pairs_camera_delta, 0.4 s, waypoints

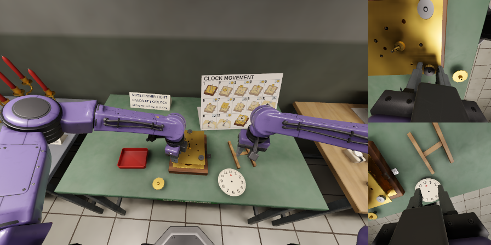R 245 126 611, 0 64 77, 97 18 -15, 38. L -34 146 662, 0 64 77, -29 73 -62, 33. Base. Head 0 50. Camera 696, 0 -64 -77

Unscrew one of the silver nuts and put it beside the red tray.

R: position x=+0 y=+0 z=+0 | L: position x=+0 y=+0 z=+0 rotation rx=-0.1 ry=+42.2 rz=+50.7 | base forward=+0 left=+0 turn_left=+0.0
